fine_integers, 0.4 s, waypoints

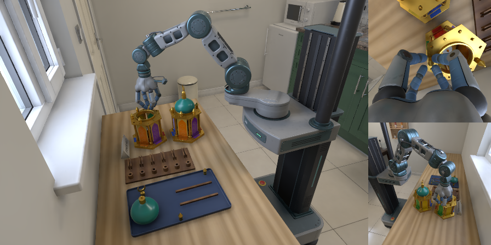R 572 -287 167, 0 0 -100, 97 25 0, 22, tips 0 -21 157, 20 0 156, 0 20 156, -21 0 157. Base. Camera 664 800 730, -20 -82 -54, -96 28 -7
57171,-28744,16705,19177,24825,-6,2243,0,-2149,15716,2002,0,15614,0,1995,15646,-2116,0,15677,0,0,0

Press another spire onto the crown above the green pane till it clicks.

57029,-28429,19314,19165,24837,0,2804,0,-2281,15705,2432,0,15753,0,2498,15751,-2202,0,15756,-1,0,1
